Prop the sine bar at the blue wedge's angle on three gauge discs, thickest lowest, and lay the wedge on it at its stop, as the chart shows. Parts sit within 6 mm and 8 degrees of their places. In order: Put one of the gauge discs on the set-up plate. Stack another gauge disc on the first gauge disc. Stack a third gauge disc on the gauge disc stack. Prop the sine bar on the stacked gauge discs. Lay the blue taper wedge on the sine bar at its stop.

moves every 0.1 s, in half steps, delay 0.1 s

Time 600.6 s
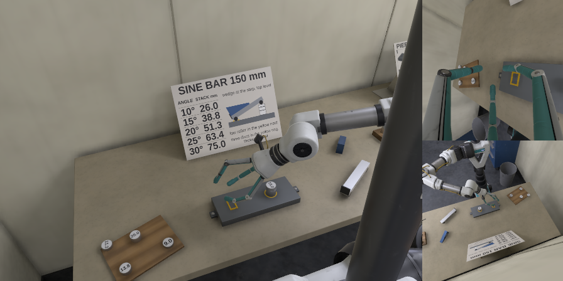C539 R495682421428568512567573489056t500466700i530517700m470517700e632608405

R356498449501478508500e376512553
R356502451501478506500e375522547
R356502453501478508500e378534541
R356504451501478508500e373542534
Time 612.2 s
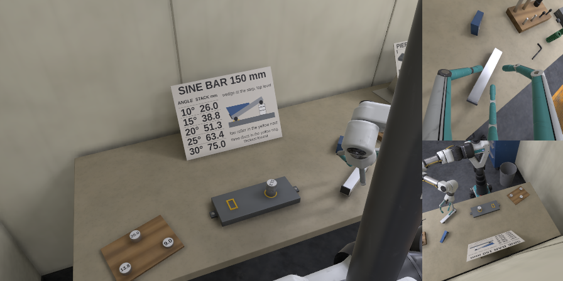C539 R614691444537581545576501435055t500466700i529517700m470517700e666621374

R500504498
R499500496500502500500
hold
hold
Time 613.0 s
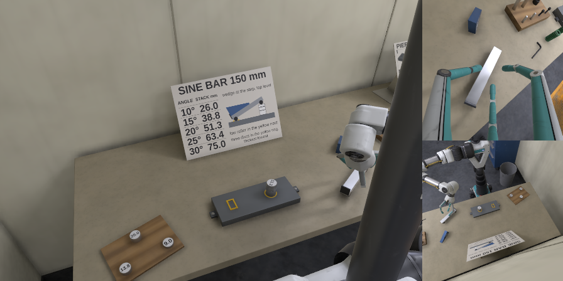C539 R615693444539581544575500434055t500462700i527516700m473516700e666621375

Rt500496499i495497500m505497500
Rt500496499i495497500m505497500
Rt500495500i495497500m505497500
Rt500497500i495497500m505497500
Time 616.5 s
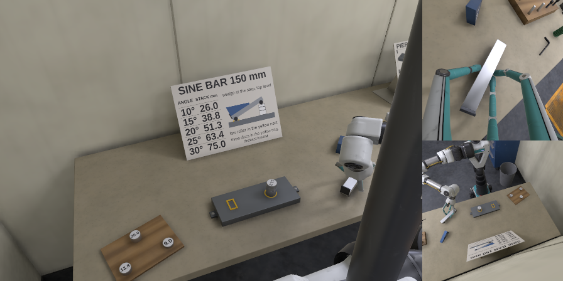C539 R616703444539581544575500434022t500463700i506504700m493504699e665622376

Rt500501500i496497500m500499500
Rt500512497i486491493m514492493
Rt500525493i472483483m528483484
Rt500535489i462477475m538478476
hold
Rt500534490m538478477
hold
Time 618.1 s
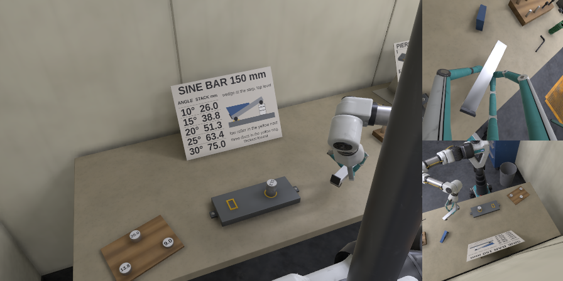C539 R603689442538585537570500429016t500467699i502503699m495503699e659615383

R359454471497522506500e385442590
R355462469501522504500e375450588
R352470468504522499500e358458586
R352476468505522495500e341448576
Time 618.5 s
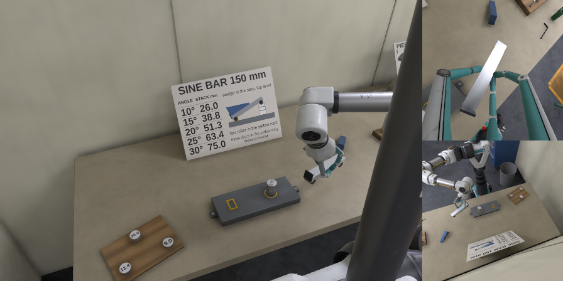C539 R581682437539587531561500421016t500467699i502503699m495503699e641605399

R352482466509522491500e325440564
R350484466511522488500e305432547
R350490464514522484500e286432529
R350494466515522480500e274446513
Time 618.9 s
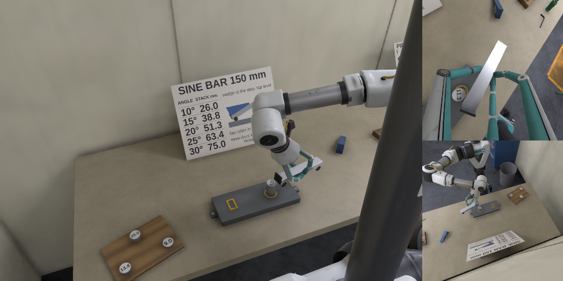C539 R558680433548583528551501414016t500467699i502503699m495503699e612595411

R350498468519522473500e266472500
R350504468520522469500e259488479
R354512468520520467500e265514466
R367518470520518467500e286542459
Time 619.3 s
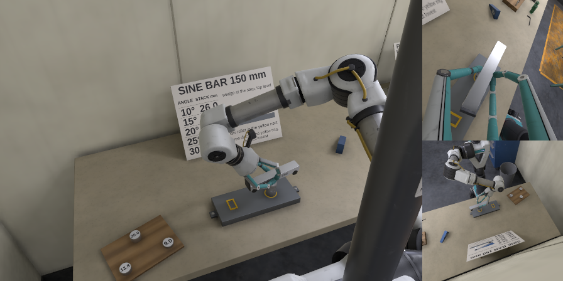C539 R535681428563572528539501408016t500467699i502503699m495503699e573589412

R397524474517512474500e336556464
R431530481512508482500m538478476e388558475
R464526489507504491500e440538486
R485518494e467528494
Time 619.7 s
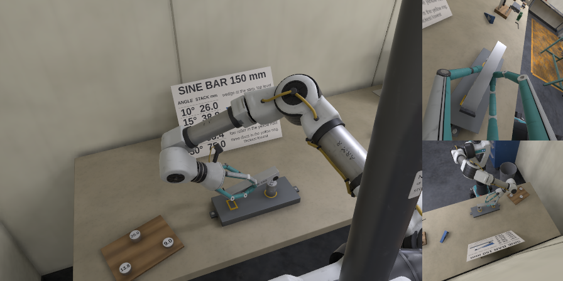C539 R519685424575559528533503406016t500467699i502503699m495503699e544596406

R495508497e484516498
Re494506499
hold
R499494496502500500500
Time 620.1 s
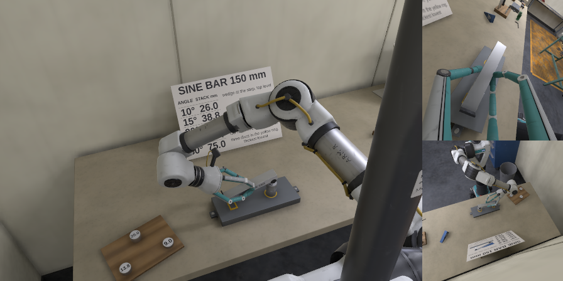C539 R519687425576559528532503405016t500467699i502503699m495503699e541599405

hold
hold
R495502497494500489500
R495510497487502482500
R494516497487502482500
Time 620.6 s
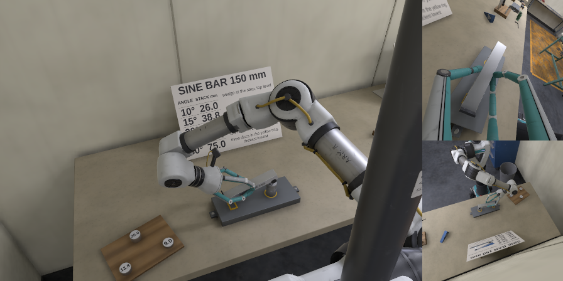C539 R519688424576558528532503405016t500467699i502503699m495503699e540599405

R496514499
hold
hold
hold
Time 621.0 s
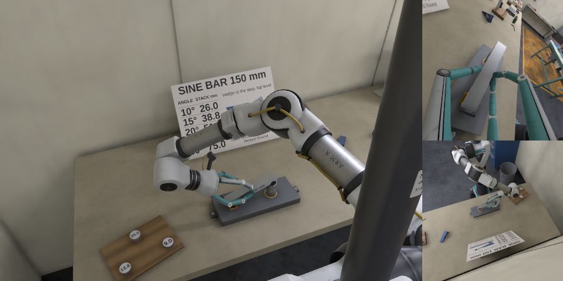C539 R519691424581553524531494405016t500467699i502503699m495503699e536605405

hold
R499498496t500486500i511504501m492505501
Rt500483501
Rt500482501i511504501
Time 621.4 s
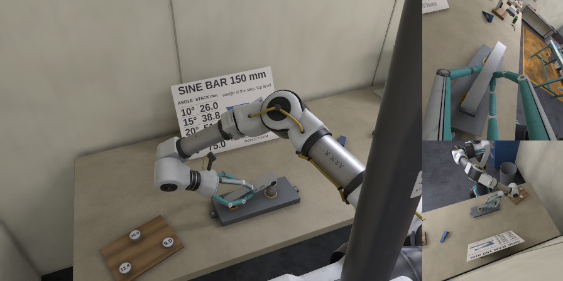C539 R519691424581553524531494405018t500465699i502503699m494503699e536605405

Rt500494500i507503501
Rt500503500i503501500
Rt500505500i501500500
hold
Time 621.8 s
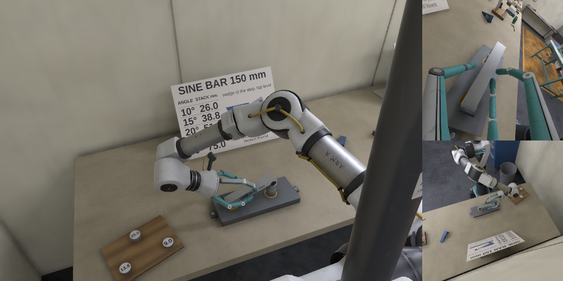C539 R519691424581553524531495405041t500450699i514508700m487508700e536605405

Ri499500500
hold
hold
R500476498
R502454500
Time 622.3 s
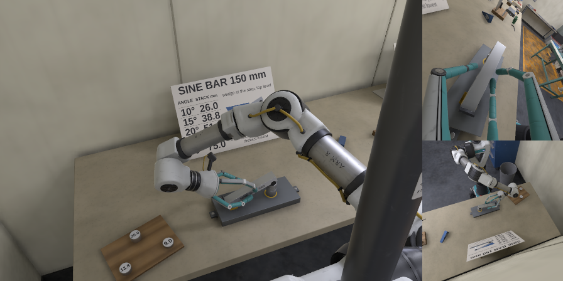C539 R519691424581553524531495405038t500453699i513508700m487508700e536605405

R520424511498494502500e531430494
R544408526499490506500e555398490
R575410544497484510500
R597422557496480515500
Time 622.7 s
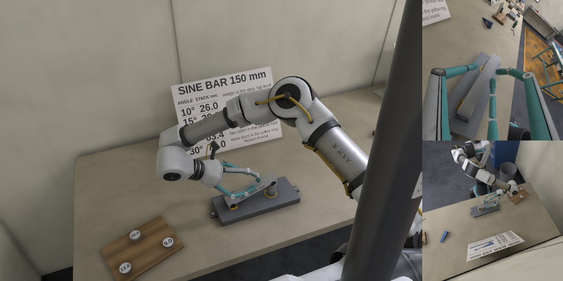C539 R523680427579555527535495406038t500453699i513508700m487508700e540596404

R612438569494476517500
R619450574493474519500
R623462576493472519500
R625470576492472517500e684472505
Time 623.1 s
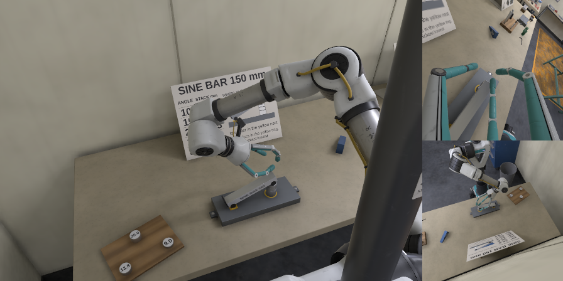C539 R540671439570563534547496412038t500453699i513508700m487508700e563581405

R626478578492472517500e685486497
R626484578490472517500e684498487
R624488580490472517500e687516480
R626494580490472516500e691544478
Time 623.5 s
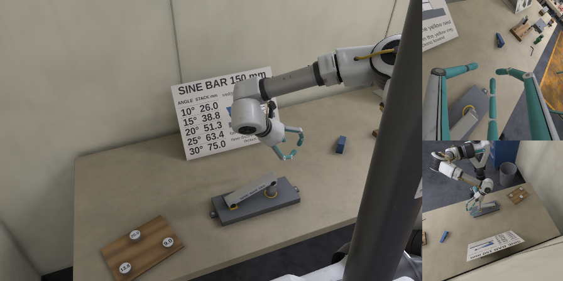C539 R559668453557572541561497421038t500453699i513508700m487508700e593577405

R626498582490472516500e688570474
R626502582488472516500e679590469
R626508582488472514500e664590459
R628512581488472514500e639580453
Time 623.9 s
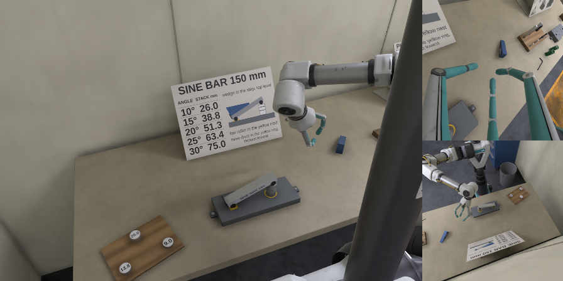C539 R579669467543579543573498431038t500453699i513508700m487508700e623585401

R626520582487472512500e619584453
R624524580487474512500e601584456
R622536578487474512500e580578463
R619546576487474512500
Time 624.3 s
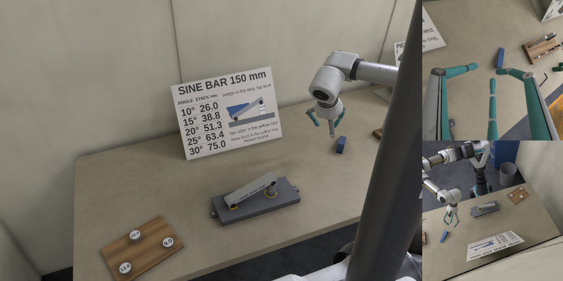C539 R598673480530586542582499443038t500453699i513508700m487508700e643598395

R609560570489476510500
R593570562491480507500
R568572543493484505500
R544564528
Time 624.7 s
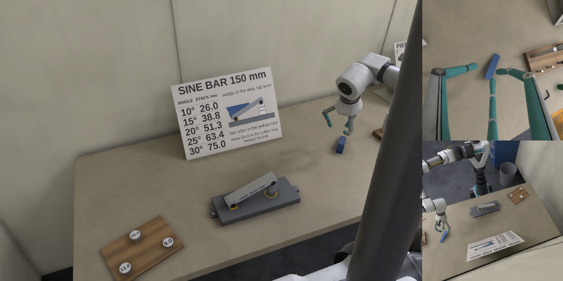C539 R614683492520590539589500454038t500453699i513508700m487508700e651608391

R522546511
R508528503500498500500
R502514500
hold
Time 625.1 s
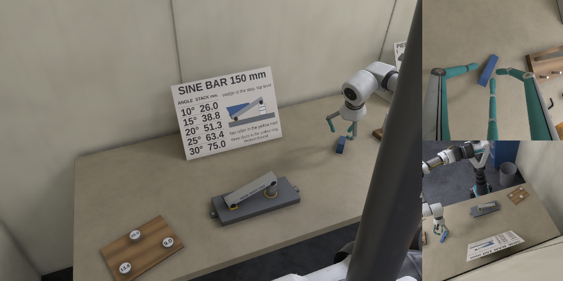C539 R619691494518591538590500457038t500453699i513508700m487508700e652612391

hold
hold
R497496496
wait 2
R503514494
R509532493500502500500
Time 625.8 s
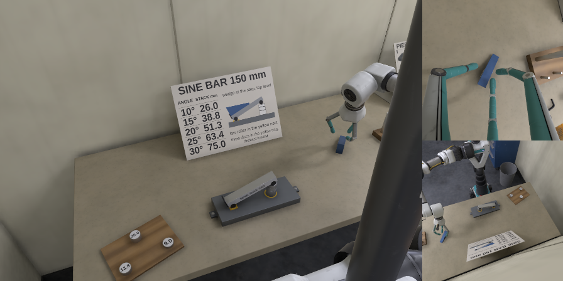C539 R619692494518591538590500457038t500453699i513508700m487508700e652612391

R509552491
R505558493
R499550496
R499536496
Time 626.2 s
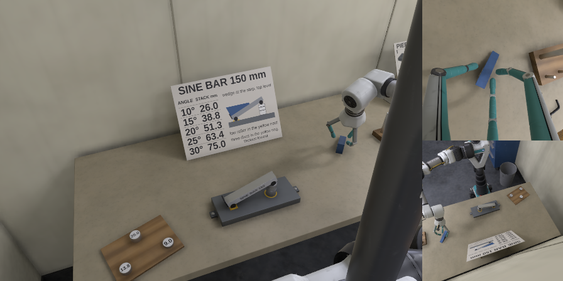C539 R620699494519591538590500456038t500453699i513508700m487508700e652615391

Re497504506
hold
R498500498
hold
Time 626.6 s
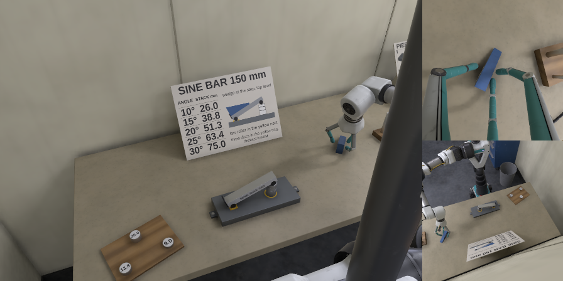C539 R620704494519591538590500456038t500453699i513508700m487508700e652615392

hold
hold
Rt500505500i495497500m505497500
hold
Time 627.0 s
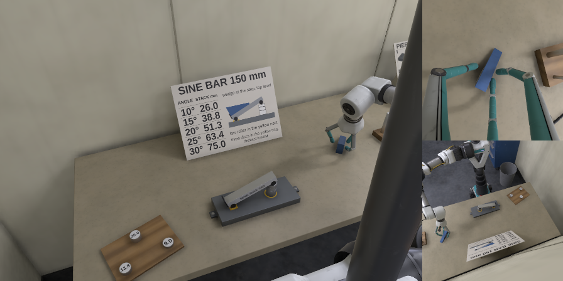C539 R620704494519591538590500456038t500454699i513508700m487508700e651615392

Rt500505500i495497500m505497500
Rt500505500i495497500m505497500
Rt500505500i495497500m505497500
Rt500505500i495497500m505497500
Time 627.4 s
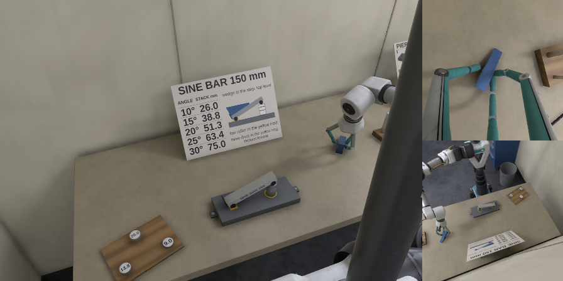C539 R620704494519591538590500456022t500461699i506504700m494504700e651615392

Rt500505500
R497496496t500505500m501499499
Rt500505500
Rt500501500m503498499
Rt500511497i483490492m517490492
